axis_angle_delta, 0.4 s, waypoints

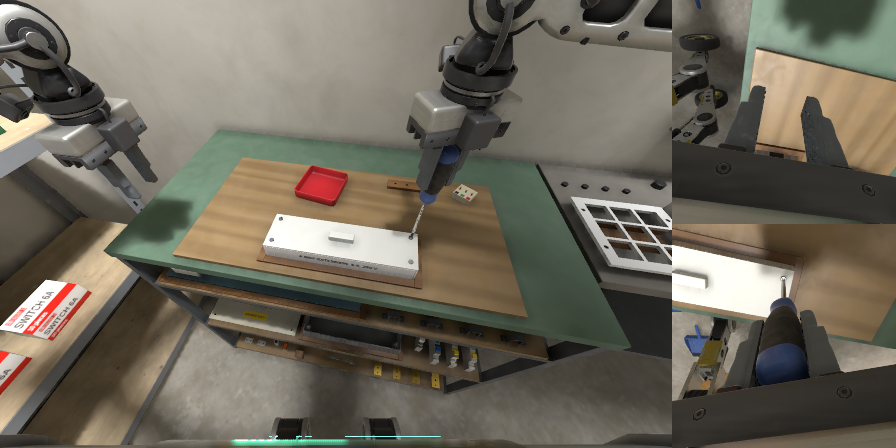R 405 -151 210, 0 0 -100, 24 -97 0, 29. L 441 338 169, 0 0 -100, 98 -19 0, 33. Base. Head 0 50. Camera 117 0 450, 64 0 -77, 0 -100 0

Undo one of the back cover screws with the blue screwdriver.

right position: 0.0 0.1 0.1; rotation: 0.00 0.00 -1.00 50.4; gripper: 0.0
left position: 0.0 0.0 0.0
base: 0.0 0.0 0.0
head: 0.0 -0.1
